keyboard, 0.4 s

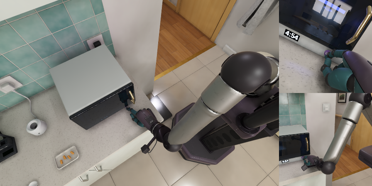R -43 727 228, -44 86 27, -45 -47 76, 0, tips 33 78 94, 29 110 121, 5 40 64, -10 38 59, -22 38 55. Camera 714, -3 89 46, 100 3 0

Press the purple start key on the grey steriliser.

> d67 r38 s43 index 0 -1 1
